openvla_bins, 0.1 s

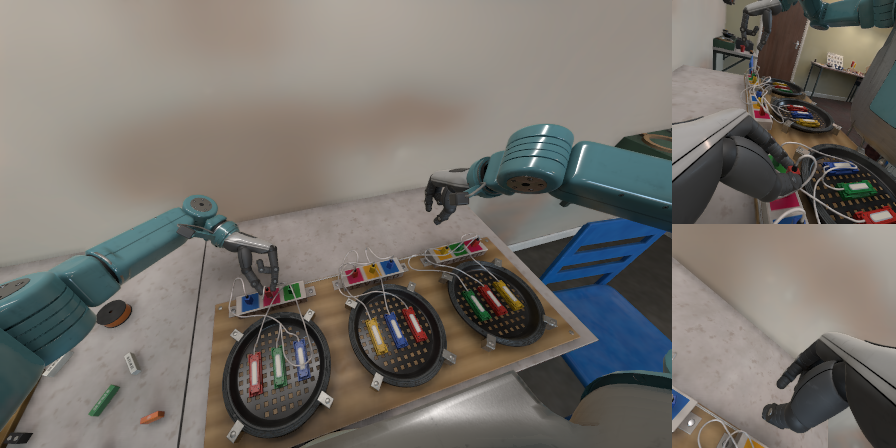R 219 -25 503, -1 67 74, -20 -73 66, 13, tips 15 27 125, 15 66 125, 6 43 74. L -151 137 489, 28 96 -10, -94 25 -22, 1, tips 15 -35 124, 16 -58 126, 6 -45 63. Base. Head -16 48. Camera 524, 0 -67 -74

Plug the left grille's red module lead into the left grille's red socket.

128 128 128 128 128 128 35 128 128 128 128 128 128 128 128 128 128 128 128 128 128 128 1 128 128 128 128 128 128 128 128 128 128 128 128 128 128
